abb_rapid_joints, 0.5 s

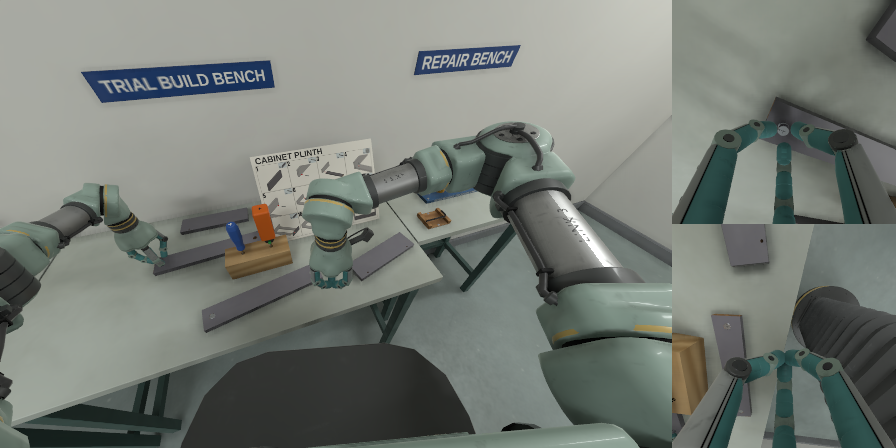R joints 97 16 -102 118 -117 93 77, 383 -13 150, 0 0 -100, -100 6 0, 0, tips 0 -7 146, 7 4 147, -6 5 147. L joints 75 50 -87 47 -118 91 -48, 563 524 41, 0 -1 -100, 95 -31 1, 20, tips 0 18 147, 16 -9 147, -16 -9 147. Torso joints 444. Base. Camera 108 -3 622, 70 -5 -71, -7 -100 0
T_ROB_R: MoveAbsJ [96.9,15.8,-102.2,117.6,-117.1,93.0,76.8], vmax, fine, tool0;
T_ROB_R: g_MoveTo 0.0;
T_ROB_R: Set_thumb [0.0,-6.8,146.4];
T_ROB_R: Set_index [6.6,4.5,146.7];
T_ROB_R: Set_middle [-6.4,4.5,146.8];
T_ROB_L: MoveAbsJ [75.1,50.3,-87.4,47.1,-117.7,91.2,-48.4], vmax, fine, tool0;
T_ROB_L: g_MoveTo 19.9;
T_ROB_L: Set_thumb [0.0,17.8,146.8];
T_ROB_L: Set_index [15.8,-8.8,146.7];
T_ROB_L: Set_middle [-15.5,-8.9,146.8];
Set_torso [444.1];
Set_base [0.0,0.0,0.0];

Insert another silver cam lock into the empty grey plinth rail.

T_ROB_R: Set_thumb [0.0,-3.6,145.2];
T_ROB_R: Set_index [1.6,2.3,144.4];
T_ROB_R: Set_middle [-0.5,1.6,143.8];
T_ROB_L: MoveAbsJ [75.1,50.3,-87.5,47.2,-117.7,91.3,-48.4], vmax, fine, tool0;
T_ROB_L: g_MoveTo 4.4;
T_ROB_L: Set_thumb [0.0,7.8,146.9];
T_ROB_L: Set_index [8.1,-4.7,146.9];
T_ROB_L: Set_middle [-7.9,-4.4,147.0];
Set_base [0.0,-0.2,0.0];
